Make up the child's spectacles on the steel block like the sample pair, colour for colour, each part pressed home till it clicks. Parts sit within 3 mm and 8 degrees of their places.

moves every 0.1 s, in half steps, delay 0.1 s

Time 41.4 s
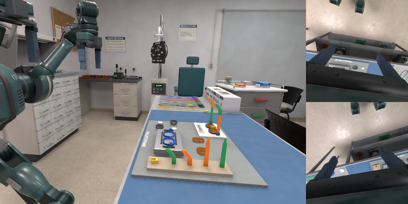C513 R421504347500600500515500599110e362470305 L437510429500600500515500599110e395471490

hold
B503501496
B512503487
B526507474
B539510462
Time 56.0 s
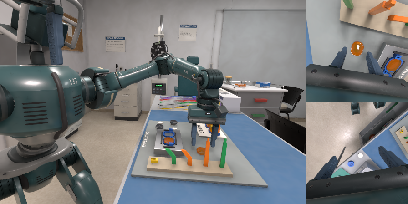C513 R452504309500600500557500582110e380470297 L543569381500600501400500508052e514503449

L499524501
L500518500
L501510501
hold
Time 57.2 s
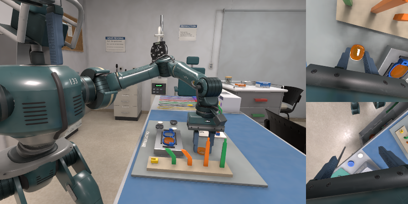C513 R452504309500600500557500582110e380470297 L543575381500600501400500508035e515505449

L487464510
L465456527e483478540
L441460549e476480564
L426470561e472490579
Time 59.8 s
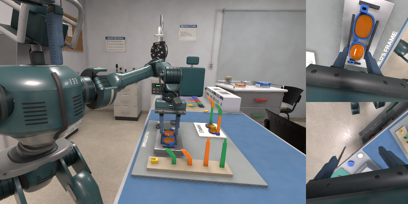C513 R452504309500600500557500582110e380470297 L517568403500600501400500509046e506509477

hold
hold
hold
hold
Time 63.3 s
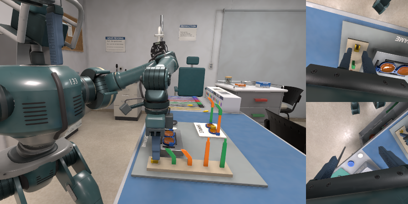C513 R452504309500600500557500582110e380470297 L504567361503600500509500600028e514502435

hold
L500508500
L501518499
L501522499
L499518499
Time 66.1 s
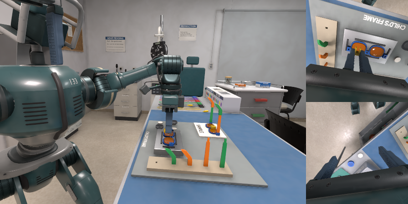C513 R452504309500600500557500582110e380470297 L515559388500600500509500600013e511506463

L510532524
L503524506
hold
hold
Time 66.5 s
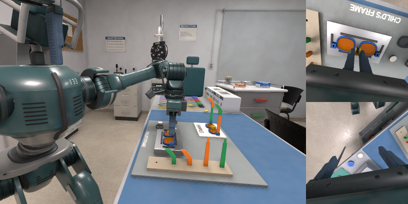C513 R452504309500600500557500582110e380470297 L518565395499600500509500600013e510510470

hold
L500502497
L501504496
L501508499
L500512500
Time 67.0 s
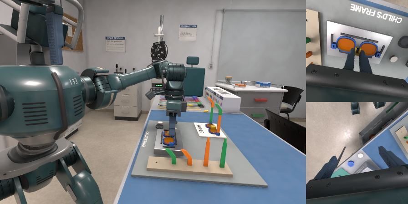C513 R452504309500600500557500582110e380470297 L518565395500600500509500600013e510510469

L500518500
L500520500
L500522500
L500530500
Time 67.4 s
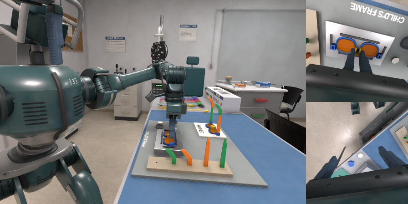C513 R452504309500600500557500582110e380470297 L518567395500600500509500600013e511511469

hold
hold
L500512500
L500498500
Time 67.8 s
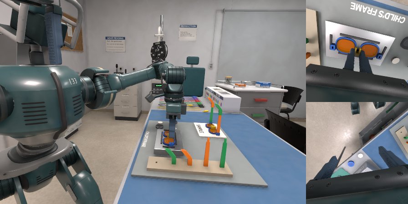C513 R452504309500600500557500582110e380470297 L518567395500600500509500600013e511511469

L500496500
L500494500
hold
hold
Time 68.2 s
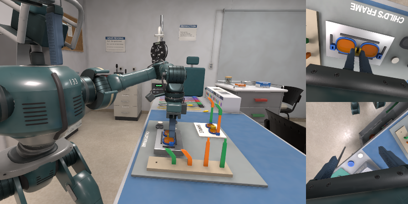C513 R452504309500600500557500582110e380470297 L518567395500600500509500600013e511511469

hold
L500502500
L500506500
hold
L500502500500500500510
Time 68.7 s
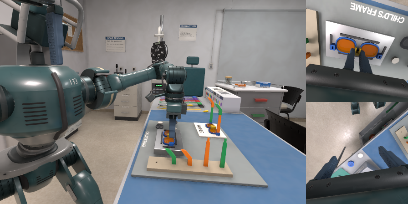C513 R452504309500600500557500582110e380470297 L518567395500600500509500600013e511511469

L500500500500500500509
hold
hold
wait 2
L504480496
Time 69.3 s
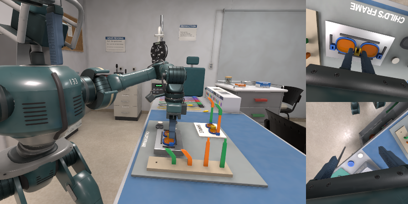C513 R452504309500600500557500582110e380470297 L518567395500600500509500600022e511511469

L511458486e500476486
L532446462e507466459
L552450439e514466432
L566456422e518472414
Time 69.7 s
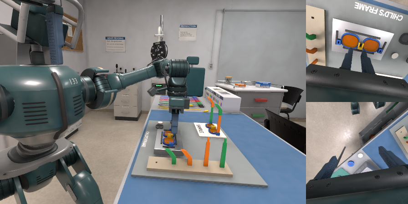C513 R452504309500600500557500582110e380470297 L521560391500600500509500600022e511507466

L567464417e516478407
L570468417e511482404
L571468416499500499500
L571472416
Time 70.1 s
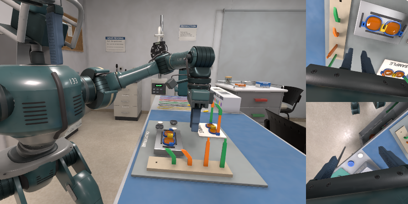C513 R452504309500600500557500582110e380469297 L535552375499600500509500600022e514502446

L566478422
L550494440
L532506462
L517510483
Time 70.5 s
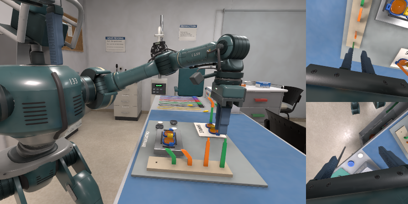C513 R452504309500600500557500582110e380470297 L548548359499600500509500600022e513503424

hold
hold
hold
L501516501
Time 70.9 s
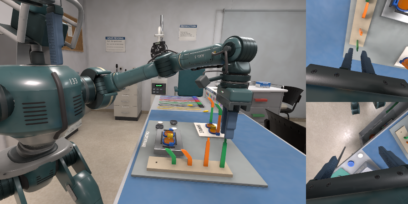C513 R452504309500600500557500582110e380470297 L550549357500600500509500600022e513504421

L501532501
L500552500
L500560500
L500554500
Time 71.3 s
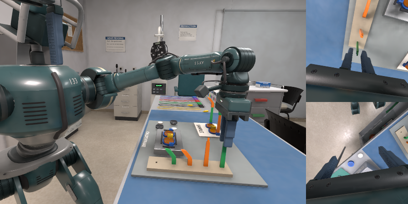C513 R452504309500600500557500582110e380470297 L550557357500600500509500600022e514506422

L499538501
L500520500
L501512501
hold
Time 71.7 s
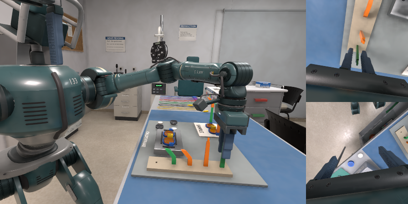C513 R452504309500600500557500582110e380470297 L550564357500600500509500600022e516510424

hold
hold
L500500500500500500478
hold
hold
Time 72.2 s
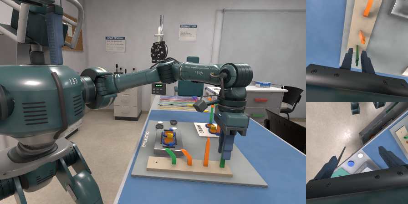C513 R452504309500600500557500582110e380470297 L550564357500600500509500600019e516510424

hold
hold
hold
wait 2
L500480500
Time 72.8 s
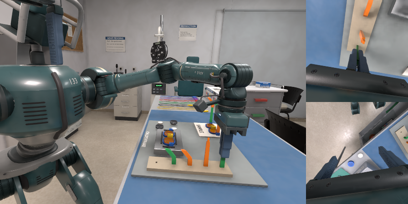C513 R452504309500600500557500582110e380470297 L550564357500600500509500600004e516510424

L496462504
L482452527e495468534
L468460555
L457470578
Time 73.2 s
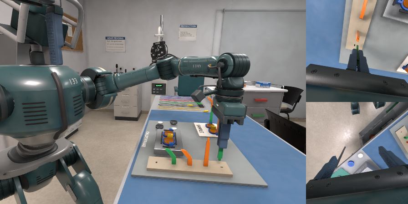C513 R452504309500600500557500582110e380470297 L548557361500600500509500600004e515507426

L450482585
L447488588
L448488590
L448490590e480502595
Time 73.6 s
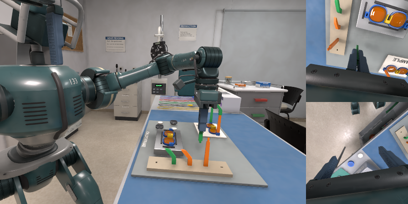C513 R452504309500600500557500582110e380470297 L538553378500600500509500600004e514504447

L448490590
L446490590
L448490590
L451494584
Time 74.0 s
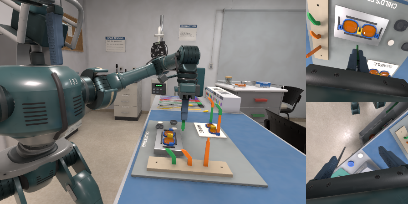C513 R452504309500600500557500582110e380470297 L527551397500600499509501600004e510506467

L455502577
L471518550503500503500
L489528523
L497522506
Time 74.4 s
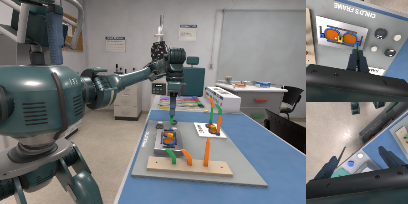C513 R452504309500600500557500582110e380470297 L520552410499600500509500600004e504512481

hold
hold
hold
L501502499
L503506500
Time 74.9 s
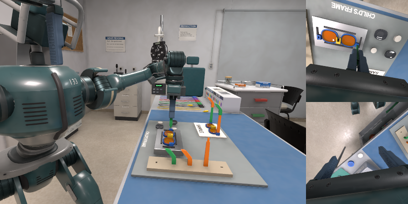C513 R452504309500600500557500582110e380470297 L519554410499600501509500600004e504513482

L503510500
L501514499e499500504
L500520500e497500506
L500524500
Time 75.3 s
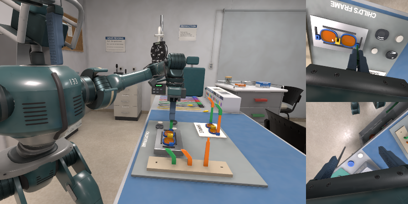C513 R452504309500600500557500582110e380470297 L520557410499600501509500600004e504514482

L500526500
L500532500
L500534500499500501500
L500532500
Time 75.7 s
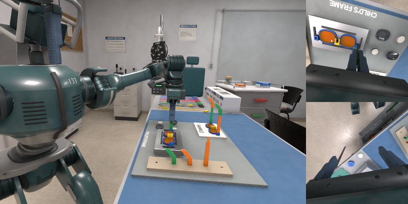C513 R451504309500600500557500582110e380469297 L520558410500600500509500600004e504514482

L500516500
L500498500
L500494500
hold
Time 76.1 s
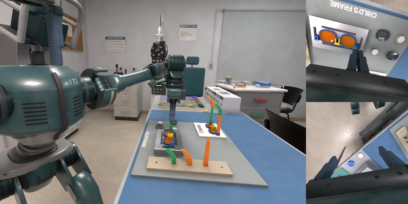C513 R452504309500600500557500582110e380470297 L520557410499600500509500600004e504514483

hold
hold
L501502499
L500506500
hold
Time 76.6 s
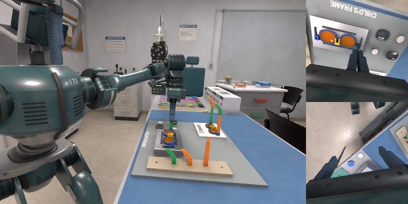C513 R452504309500600500557500582110e380470297 L520557410499600500509500600004e504514482

L500502500500500500518
hold
hold
hold
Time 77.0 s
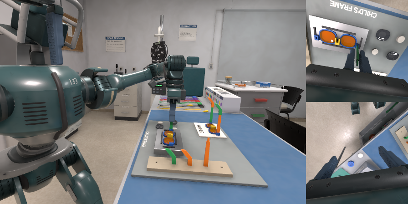C513 R452504309500600500557500582110e380470297 L520558410499600500509500600017e504514482

hold
hold
L500482500
L500458500
L501430496
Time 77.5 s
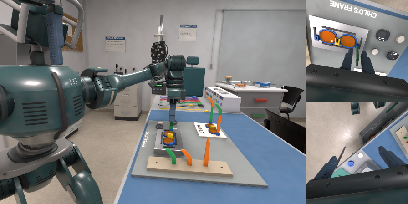C513 R452504309500600500557500582110e380470297 L520557410499600500509500600022e504514482

L504418487e503460477
L515434459
L528464426
L535492408
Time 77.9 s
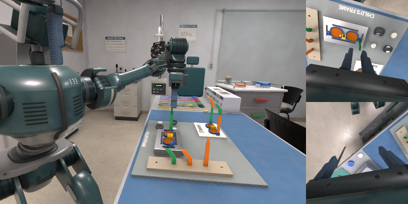C513 R452504309500600500557500582110e380470297 L521542406499600500509500600022e505507477

L537506402
L537512402e522476409
L537512402
L537514402500500497500
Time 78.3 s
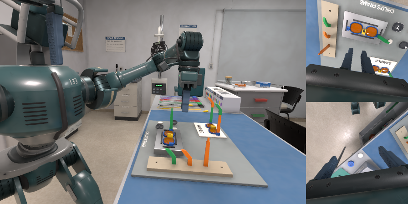C513 R452504309500600500557500582110e380470297 L528541387498600500509500600022e511500458

L536514404
L536516406497500497500
L533518415
L524524439
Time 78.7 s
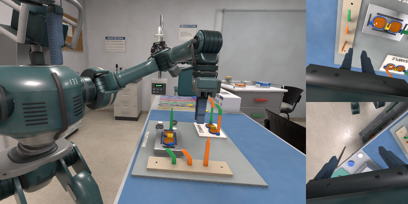C513 R452504309500600500557500582110e380470297 L535544367499600500509500600022e513499438

L515526465
L508518486
hold
hold
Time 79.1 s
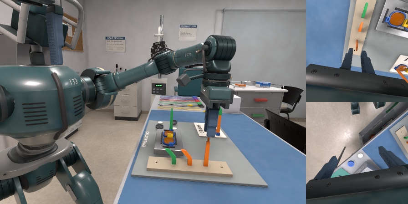C513 R452504309500600500557500582110e380470297 L539549358500600500509500600022e513502428

hold
hold
L500516500
L500534500e504506504
L500552500
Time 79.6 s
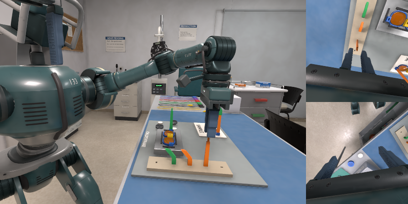C513 R452504309500600500557500582110e380470297 L539550358500600499509501600022e514502429

L500558500
L500554500
L500540500
L500522500
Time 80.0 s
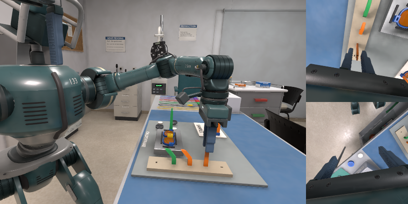C513 R452504309500600500557500582110e380470297 L539561358500600500509500600022e515506429

L499512501
hold
hold
L501498499500500500478
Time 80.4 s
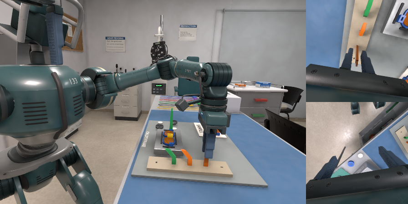C513 R452504309500600500557500582110e380470297 L539564358500600500509500600022e516507430

hold
hold
hold
hold
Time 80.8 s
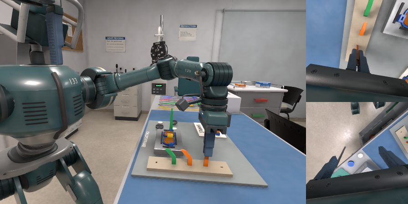C513 R452504309500600500557500582110e380470297 L539564358500600500509500600005e516507430

hold
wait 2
L500480500
L496460504
L473450524
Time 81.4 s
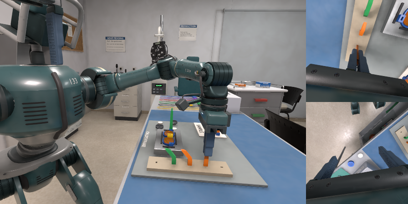C513 R452504309500600500557500582110e380470297 L539563358500600500509500600004e516507430

L451454547
L437462564e491474575
L428470570501500501500e488478578
L426480573e487488579
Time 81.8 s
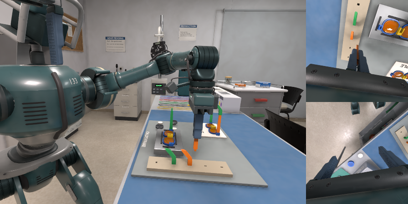C513 R452504309500600500557500582110e380470297 L531553366501600499509501600004e514502440

L431490567e488498569
L454510544e493506547
L478526520
L494522506
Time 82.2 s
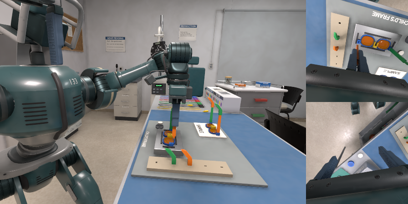C513 R452504309500600500557500582110e380470297 L518551379500600499509501600004e512501454

L499510501
hold
hold
L500504500
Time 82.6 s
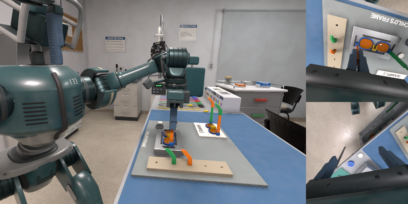C513 R452504309500600500557500582110e380470297 L517554380500600500509500600004e512502455

L500508500
L500510500
L500514500
L500520500
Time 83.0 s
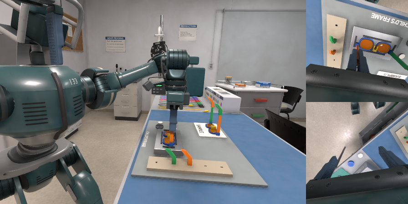C513 R452504309500600500557500582110e380470297 L517555379500600500509500600004e512502454

L500524500
L500526500
L500536500
L501536501
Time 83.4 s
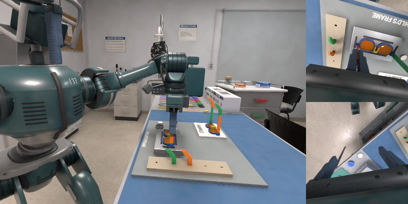C513 R452504309500600500557500582110e380470297 L517557379501600499509501600004e513503455

L501532501
L501516501
L501500501
L500496500
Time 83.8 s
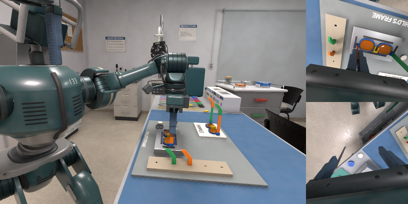C513 R452504309500600500557500582110e380470297 L517557379500600500509500600004e513503454

L500496500
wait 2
L500500500
L500502500
hold
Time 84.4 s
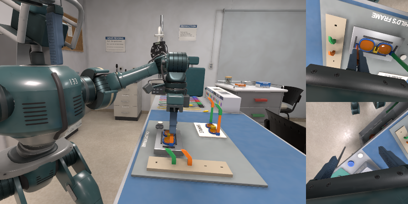C513 R452504309500600500557500582110e380470297 L517557379500600500509500600004e513503455

L500502500500500500518
hold
hold
hold
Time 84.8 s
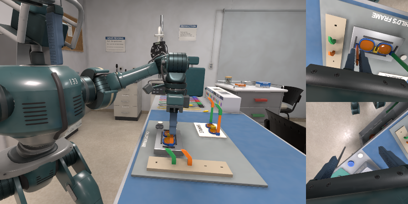C513 R452504309500600500557500582110e380470297 L517557379500600500509500600016e513504455

hold
hold
L500480500
L500458500e491478497
L500430497e489468494
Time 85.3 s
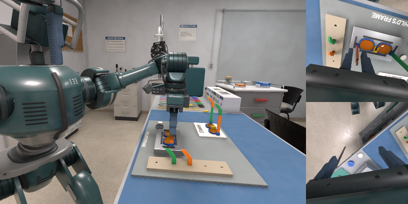C513 R452504309500600500557500582110e380470297 L517556380500600500509500600022e513503455

L504418490e489466483
L521438462e495472456
L538476430e502482426
L545516418
